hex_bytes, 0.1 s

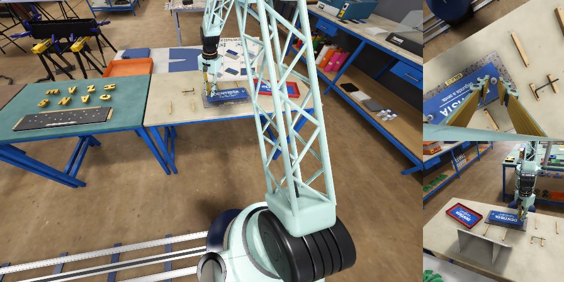R -10 611 856, 0 100 0, -88 0 47, 27. Base. Camera 1565, 0 81 58, 100 0 0

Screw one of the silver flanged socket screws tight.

800800800800800602D8C800800800
